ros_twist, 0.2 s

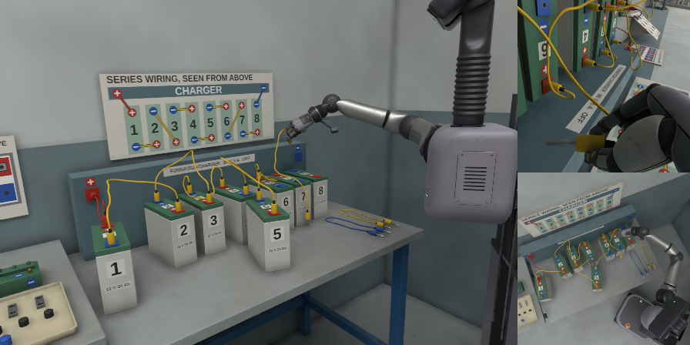R 562 -427 315, 64 -37 -67, 50 86 0, 3, tips 6 28 104, 14 49 106, 6 38 52, -8 36 47. Base. Camera 244 927 503, 31 -92 -22, -95 -31 -4

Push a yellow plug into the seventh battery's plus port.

twist: {linear: {x: 0.123, y: 0.007, z: -0.193}, angular: {x: -0.02, y: -0.04, z: -0.03}}
gripper: {position: 0.000}
thumb: {thumb_x: 0.000, thumb_y: 0.000, thumb_z: 0.000}
index: {index_x: 0.000, index_y: 0.000, index_z: 0.000}
middle: {middle_x: 0.000, middle_y: 0.000, middle_z: 0.000}
ring: {ring_x: 0.000, ring_y: 0.000, ring_z: 0.000}
cmd_vel: {linear: {x: 0.000, y: 0.000}, angular: {z: 0.00}}
